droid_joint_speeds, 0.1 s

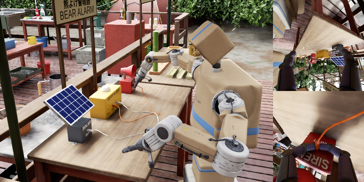R joints 102 78 -113 52 -49 -5 -11, 394 -805 49, 36 -44 -82, 30 89 -34, 6, tips 0 -14 130, 0 9 131. L joints 75 75 -60 114 -60 31 -27, 378 250 161, 16 -76 -63, 98 21 0, 126, tips 0 75 146, 0 -74 147. Torso joints 417. Base. Camera 417 1303 811, -2 -93 -35, -100 2 -1

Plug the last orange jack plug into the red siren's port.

[0.01, 0.01, 0.00, 0.01, 0.00, -0.01, 0.00, 1.00, 0.000, -0.067, 0.072, 0.000, 0.100, 0.133, 0.00, 0.01, 0.00, 0.01, 0.01, 0.00, 0.00, 0.00, 0.000, 0.000, 0.000, 0.000, 0.000, 0.000, 0.000, 0.000, 0.000, 0.00]
